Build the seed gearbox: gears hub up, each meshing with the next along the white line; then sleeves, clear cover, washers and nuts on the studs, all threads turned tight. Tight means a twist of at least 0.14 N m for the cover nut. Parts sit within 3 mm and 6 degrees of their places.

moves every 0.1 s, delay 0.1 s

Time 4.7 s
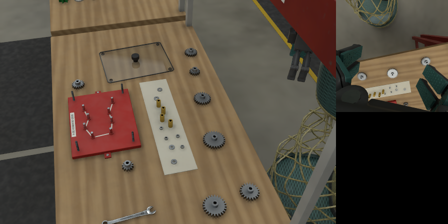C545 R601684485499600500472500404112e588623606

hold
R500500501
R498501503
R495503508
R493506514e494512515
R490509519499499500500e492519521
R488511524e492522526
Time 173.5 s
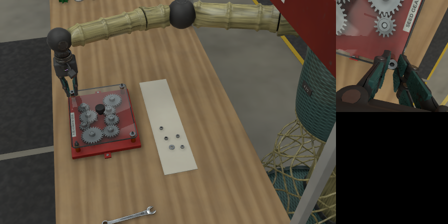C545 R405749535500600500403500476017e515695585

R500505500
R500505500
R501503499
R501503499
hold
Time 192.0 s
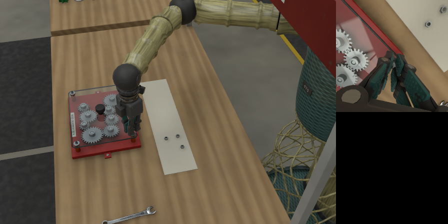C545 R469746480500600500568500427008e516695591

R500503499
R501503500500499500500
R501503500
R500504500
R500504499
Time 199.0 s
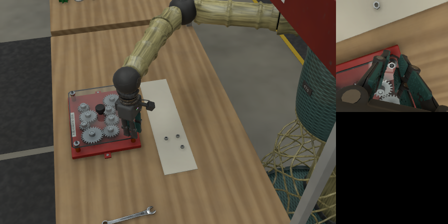C545 R469750480501600500462500408020e516695592

R501500499500455501500
R500501499500464500500
R500500500500474500480
R501500500500486500500
hold
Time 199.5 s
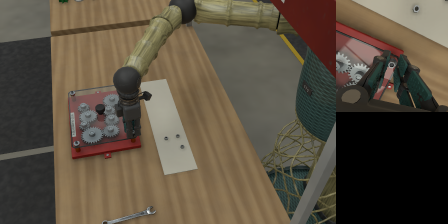C545 R469749480500600500537500407012e516694591

hold
R500500499500500500500
hold
hold
R500499500500506500500
R500498500500513500500e500503500
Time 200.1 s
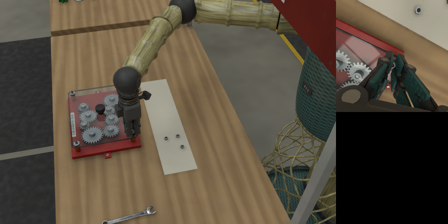C545 R469749481500600500539500408008e516694591

R500498500500521500500
R500498499500530500500
R500498499500539500500
R500498499500545500500e500501500
R500498500501549499500
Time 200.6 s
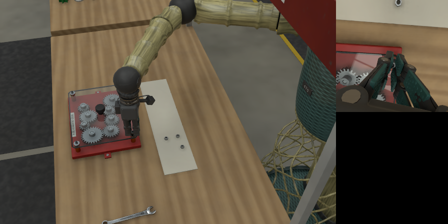C545 R469749481500600500492500400008e516694592

R500498500501550499500e500503499
R500498499501549500500
R500498499500549500500
R500498499500549500500e500501500
R500498500501550500500
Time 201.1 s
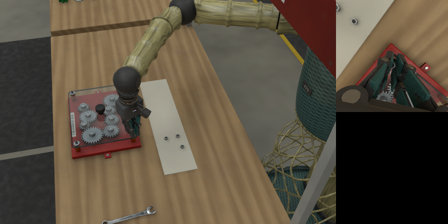C545 R469749481500600500415500448008e516695592

R500498500501550500500
R500498500501549500500e500502499
R500498499501549500500
R500498499501550499500
R500498499500550500500e500502500
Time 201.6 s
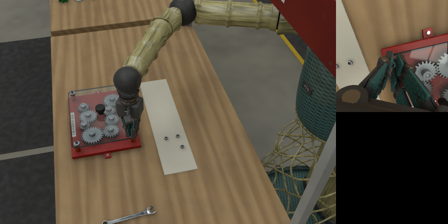C545 R469750481500600500408500538008e516696592

R500498500501549500500
R500498500501549500500
R500498499501550500500e500501499
R500498499501550500500
R500498499500549500500
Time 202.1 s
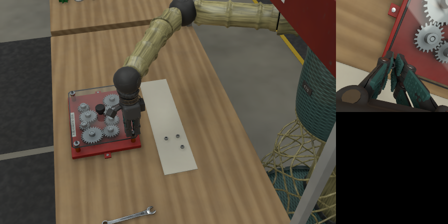C545 R469750481500600500478500598008e516697592

R500498500500549500500e500502500
R500498500501549500500
R500498500501550500500
R500498499501550500500e500501499
R500498499500549500500
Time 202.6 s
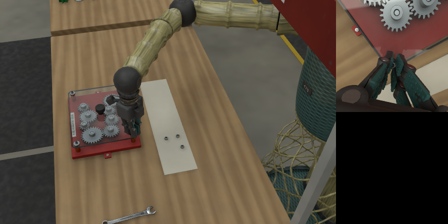C545 R469750481500600500558500581008e516697592

R500498499500548499500
R500498500500543499500e500503499
R500498500500535500500
R500498500501525500500
R500498500501516500512
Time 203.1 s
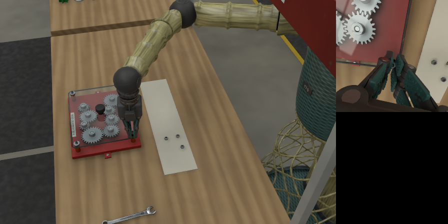C545 R469750481500600500600500501008e517699592

R500498499500506500500
R501498499500497500500
R501500500500488500500
R500500500500479500500
R500500500500468500500e500501500
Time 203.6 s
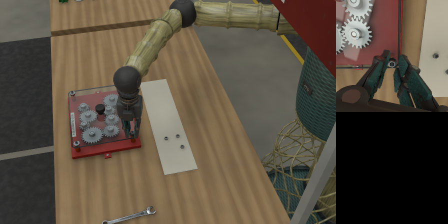C545 R469749480500600500600500492020e517698591

R501500500500458500500
R501501500500453500500
R500499500500452500500e500498500
R500500500499451500500
R500500499499450500500
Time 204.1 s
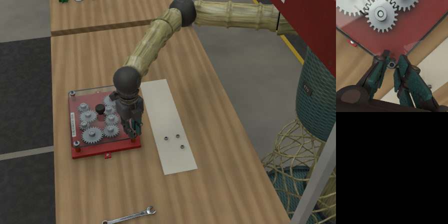C545 R469749481500600500574500567020e516697591

R500500500500450501500e500499500
R501499499500451501500
R501500499499451500500
R500500500499451500500e500499501
R500500501500451500500
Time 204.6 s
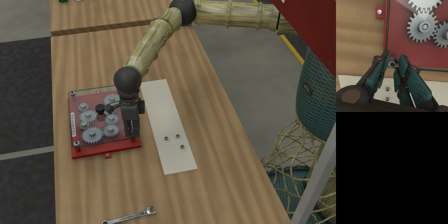C545 R469749480500600500498500600020e516696591

R500499500500450500500e500499500
R500499499499450500500
R501500499499451500500e500500500
R500499500500451500500
R500500500500450500500e500501499
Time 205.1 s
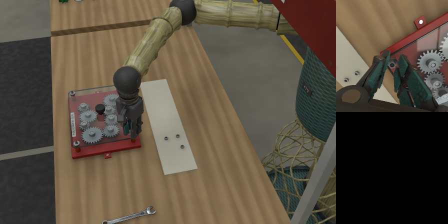C545 R469749480500600500413500549020e516696592

R500500500499450500500
R500500500499450500500
R501500500500451501500e500499500
R501499499500451501500
R500499499500451500500
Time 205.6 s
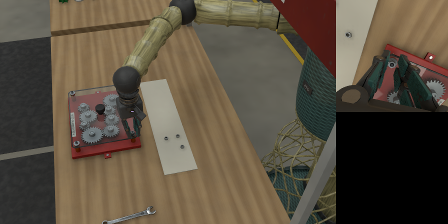C545 R469749481500600500409500458020e516695592

R500499500499451500500e500501500
R500500500499450500500
R500500500500450500500
R500500500500452500500e500500500
R501499499500456500500
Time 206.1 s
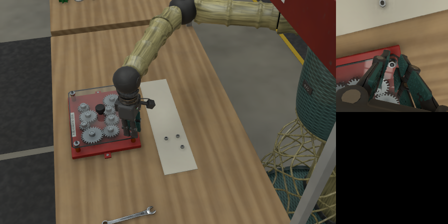C545 R469749481500600500481500402020e516694591

R500500500500465500500
R500499500499476500480
R501500500500488500500
R500500500500496500500
hold
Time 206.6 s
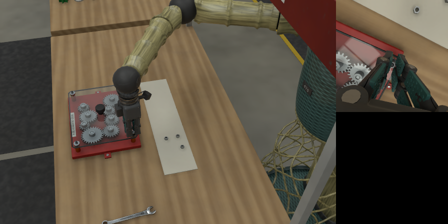C545 R469749481500600500537500407009e516694591

hold
hold
hold
R501500499500506500500
R500500499500513500500
R500500499500521500500e500502500
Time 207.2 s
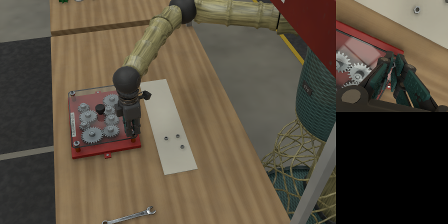C545 R469749481500600500534500406008e516694591

R500500500500529500500
R500500500501539500500
R500500499501546500500e500502499
R500500499501549500500
R500500499501549500500e500503499
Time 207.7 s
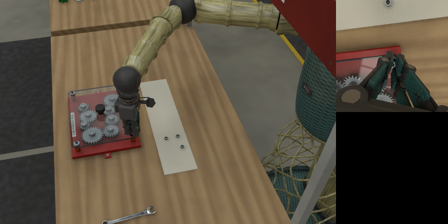C545 R469749481500600500473500404008e516695592

R500500499501549500500
R500500499501550500500
R500500499501550500500e500502499
R500500499500549500500
R500500500500549500500
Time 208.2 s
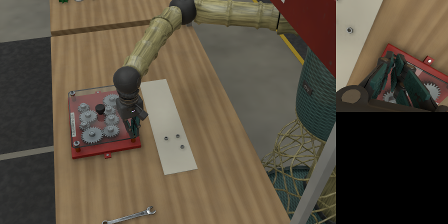C545 R469749481500600500406500466008e516695591

R500500500501549500500e500500500
R500500499501550499500
R500500499500550499500e500502500
R500500499500549500500
R500500499501549500500e500502499
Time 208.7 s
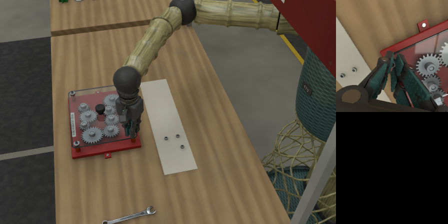C545 R469749481500600500417500556008e516696592

R500500499501550500500
R500500499501550500500e500502499
R500500500500549500500
R500500500500549500500e500503500
R500500499501550499500
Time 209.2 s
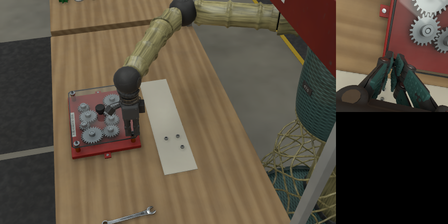C545 R469749481500600500497500600008e516697592

R500500499501550499500
R500500499500549500500e500502500
R500500499500549500500
R500500500501550500500e500503499
R500500500501549500500
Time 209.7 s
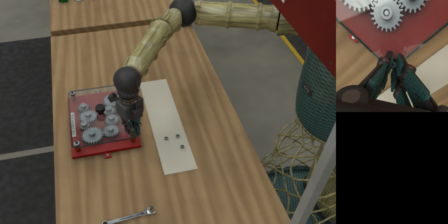C545 R469749481500600500579500561008e516697591

R500500499501542500500
R500500499501535500500e500505498
R500500499500525500500
R500500500500516500512
R500500500500506500500
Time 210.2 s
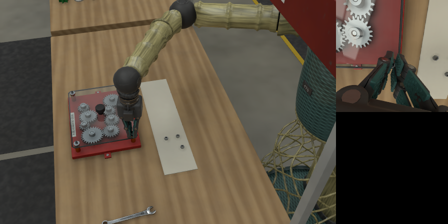C545 R469749481500600500600500496008e517699591

R500500499500497500500
R500500499500488500500
R501499500500479500500
R501499500500468500500
R500500500500459500500
